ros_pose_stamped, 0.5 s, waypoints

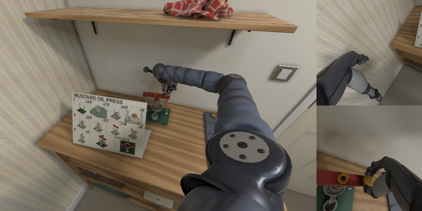R 522 -587 190, 0 0 -100, 14 -99 0, 24, tips 13 26 124, 24 64 125, 7 67 125, -10 41 63, -21 39 58. L 557 253 427, 0 0 -100, -100 0 0, 96, tips 15 12 123, 21 -106 124, 4 -106 125, -13 -107 122, -28 -104 102. Base. Head -47 41. Camera 109 -61 668, 51 -55 -66, -73 -68 0
right_pose: {position: {x: 0.5223, y: -0.5868, z: 0.1902}, orientation: {x: -0.998, y: -0.069, z: -0.001, w: 0.001}}
right_gripper: {position: 0.0243}
right_thumb: {thumb_x: 0.0127, thumb_y: 0.0261, thumb_z: 0.1236}
right_index: {index_x: 0.0244, index_y: 0.0641, index_z: 0.1246}
right_middle: {middle_x: 0.0067, middle_y: 0.0666, middle_z: 0.1249}
right_ring: {ring_x: -0.0097, ring_y: 0.0405, ring_z: 0.0632}
right_little: {little_x: -0.0209, little_y: 0.0394, little_z: 0.0575}
left_pose: {position: {x: 0.5571, y: 0.2534, z: 0.4274}, orientation: {x: 0.707, y: -0.707, z: 0.000, w: 0.000}}
left_gripper: {position: 0.0960}
left_thumb: {thumb_x: 0.0151, thumb_y: 0.0120, thumb_z: 0.1231}
left_index: {index_x: 0.0211, index_y: -0.1057, index_z: 0.1242}
left_middle: {middle_x: 0.0040, middle_y: -0.1062, middle_z: 0.1253}
left_ring: {ring_x: -0.0125, ring_y: -0.1069, ring_z: 0.1215}
left_little: {little_x: -0.0281, little_y: -0.1044, little_z: 0.1022}
base: {forward: 0.0000, left: 0.0000, turn_left: 0.000}
head: {pan: -0.821, tilt: 0.716}

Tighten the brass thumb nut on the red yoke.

right_pose: {position: {x: 0.5213, y: -0.5872, z: 0.1905}, orientation: {x: -0.997, y: 0.078, z: 0.000, w: -0.002}}
right_gripper: {position: 0.0078}
right_thumb: {thumb_x: 0.0199, thumb_y: 0.0562, thumb_z: 0.1125}
right_index: {index_x: 0.0212, index_y: 0.0491, index_z: 0.1198}
right_middle: {middle_x: 0.0054, middle_y: 0.0494, middle_z: 0.1176}
right_ring: {ring_x: -0.0096, ring_y: 0.0409, ring_z: 0.0583}
right_little: {little_x: -0.0210, little_y: 0.0400, little_z: 0.0534}
left_pose: {position: {x: 0.5561, y: 0.2532, z: 0.4280}, orientation: {x: 0.707, y: -0.707, z: 0.000, w: 0.000}}
head: {pan: -0.819, tilt: 0.715}
